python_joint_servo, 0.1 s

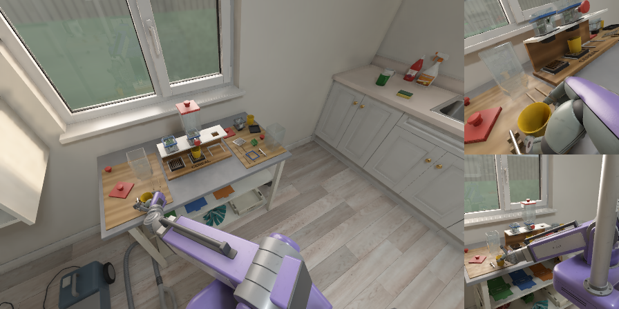R joints -24 63 30 -83 -32 168, 674 175 60, 72 42 -55, 50 -86 0, 27, tips 15 13 122, 15 78 123, 7 33 78, -8 29 71, -16 31 61. Torso joints 691. Base. Camera 22 125 874, 58 -41 -71, -58 -82 0
arm.servo_j([-0.412, 1.099, 0.030, -1.452, -0.552, 2.927])
arm.gripper.move(0.027)
arm.move_thumb(0.015, 0.013, 0.122)
arm.move_index(0.015, 0.078, 0.123)
arm.move_middle(0.007, 0.033, 0.078)
arm.move_ring(-0.008, 0.029, 0.071)
arm.move_little(-0.016, 0.031, 0.061)
torso.move(0.691)
base.move(0.000, 0.000, 0.000)

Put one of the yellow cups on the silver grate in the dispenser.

arm.servo_j([-0.398, 1.147, 0.020, -1.376, -0.555, 2.835])
arm.gripper.move(0.013)
arm.move_thumb(0.015, 0.019, 0.121)
arm.move_index(0.016, 0.071, 0.123)
arm.move_middle(0.007, 0.033, 0.074)
arm.move_ring(-0.008, 0.028, 0.067)
arm.move_little(-0.016, 0.031, 0.060)
